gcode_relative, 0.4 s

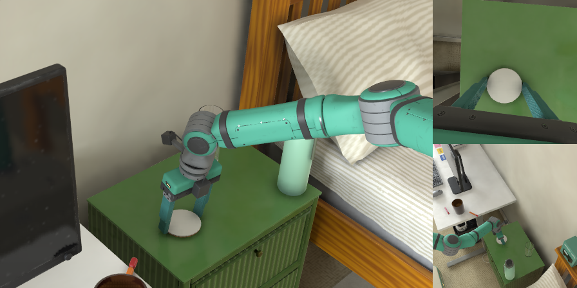R 764 -77 18, 17 -1 -99, -9 -100 0, 88. Camera -99 791 1139, 54 -60 -59, -70 -71 9

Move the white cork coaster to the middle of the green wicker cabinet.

G91 G1 X-0.4 Y0.1 Z11.6 A0.0 B0.0 C0.0 S84.4
